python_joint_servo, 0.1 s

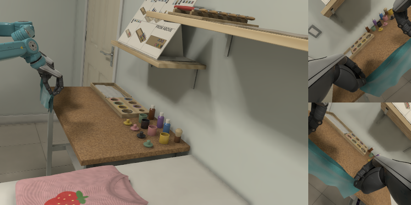R joints 73 94 -57 134 70 -65 46, 428 -367 141, 0 0 -100, 100 0 0, 0, tips 15 43 122, 21 55 125, 4 56 124. L joints 108 -18 -89 85 61 -97 100, 429 -173 151, 0 0 -100, -100 1 0, 0, tips 16 -41 123, 21 -54 125, 4 -52 124. Torso joints 239. Base. Camera 200 -1622 563, 49 81 -32, 87 -47 15
right.servo_j([1.274, 1.643, -0.988, 2.345, 1.213, -1.139, 0.809])
right.gripper.move(0.000)
right.move_thumb(0.015, 0.043, 0.122)
right.move_index(0.021, 0.055, 0.125)
right.move_middle(0.004, 0.056, 0.124)
left.servo_j([1.891, -0.313, -1.548, 1.490, 1.064, -1.699, 1.752])
left.gripper.move(0.000)
left.move_thumb(0.016, -0.041, 0.123)
left.move_index(0.021, -0.054, 0.125)
left.move_middle(0.004, -0.052, 0.124)
torso.move(0.239)
base.move(0.000, 0.000, 0.000)

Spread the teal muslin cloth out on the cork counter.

right.servo_j([1.275, 1.644, -0.987, 2.346, 1.215, -1.141, 0.809])
right.move_thumb(0.017, 0.051, 0.119)
right.move_index(0.020, 0.046, 0.122)
right.move_middle(0.005, 0.054, 0.123)
left.servo_j([1.892, -0.312, -1.546, 1.492, 1.066, -1.700, 1.753])
left.move_thumb(0.017, -0.051, 0.119)
left.move_index(0.020, -0.046, 0.121)
left.move_middle(0.005, -0.049, 0.123)
base.move(0.001, 0.000, 0.000)
